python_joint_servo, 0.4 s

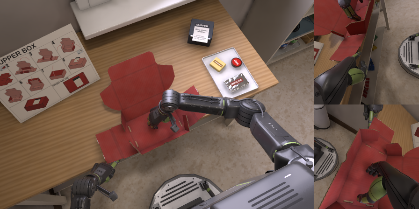R joints 52 15 -69 81 57 -79 -20, 446 -19 814, -8 -39 -92, 19 90 -40, 73, tips 15 3 125, 20 91 125, 4 91 125, -12 92 122, -28 92 108. L joints -5 57 -20 110 59 -59 -23, 335 310 771, -15 17 -97, -66 71 23, 0, tips 31 -83 87, 28 -145 95, 5 -40 64, -10 -38 59, -21 -38 54. Torso joints 464. Base. Camera 148 166 1885, 34 -17 -92, -42 -91 1
right.servo_j([0.905, 0.257, -1.204, 1.409, 0.993, -1.383, -0.347])
right.gripper.move(0.073)
right.move_thumb(0.015, 0.003, 0.125)
right.move_index(0.020, 0.091, 0.125)
right.move_middle(0.004, 0.091, 0.125)
right.move_ring(-0.012, 0.092, 0.122)
right.move_little(-0.028, 0.092, 0.108)
left.servo_j([-0.080, 0.993, -0.347, 1.913, 1.032, -1.024, -0.400])
left.gripper.move(0.000)
left.move_thumb(0.031, -0.083, 0.087)
left.move_index(0.028, -0.145, 0.095)
left.move_middle(0.005, -0.040, 0.064)
left.move_ring(-0.010, -0.038, 0.059)
left.move_little(-0.021, -0.038, 0.054)
torso.move(0.464)
base.move(0.000, 0.000, 0.000)

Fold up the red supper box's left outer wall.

right.servo_j([0.899, 0.243, -1.227, 1.380, 0.976, -1.388, -0.343])
right.gripper.move(0.085)
right.move_thumb(0.015, 0.003, 0.124)
right.move_index(0.022, 0.114, 0.119)
right.move_middle(0.003, 0.091, 0.126)
right.move_little(-0.028, 0.093, 0.108)
left.servo_j([-0.026, 1.075, -0.286, 1.899, 1.289, -1.031, -0.614])
left.move_index(0.024, -0.149, 0.089)
left.move_ring(-0.009, -0.038, 0.059)
left.move_little(-0.020, -0.037, 0.055)
